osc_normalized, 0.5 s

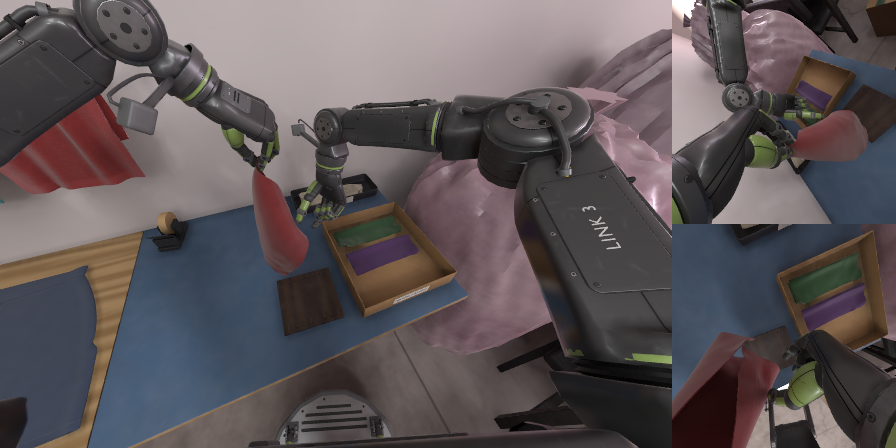R 487 45 1037, -55 53 -64, 46 -44 -77, 35, tips 15 13 125, 15 81 126, 6 44 74, -10 40 66, -22 39 59. L 485 126 1203, 35 17 -92, -10 98 14, 0, tips 15 -43 124, 24 -52 126, 6 -51 125, -10 -43 56, -22 -42 51. Base. Head -3 46. Camera 105 -3 1424, 69 -4 -72, -5 -100 0

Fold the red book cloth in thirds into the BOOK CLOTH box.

[0.007, -0.018, -0.001, 0.000, 0.000, 0.000, 0.29, 0.000, 0.000, 0.000, 0.000, 0.000, 0.000, 0.000, 0.000, 0.000, 0.000, 0.000, 0.000, 0.000, 0.000, 0.000, 0.000, 0.000, 0.000, 0.000, 0.000, 0.000, 1.00, 0.000, 0.000, 0.000, 0.000, 0.000, 0.000, 0.000, 0.000, 0.000, 0.000, 0.000, 0.000, 0.000, 0.000, 0.000, 0.000, 0.000, 0.000, 0.000, 0.000]
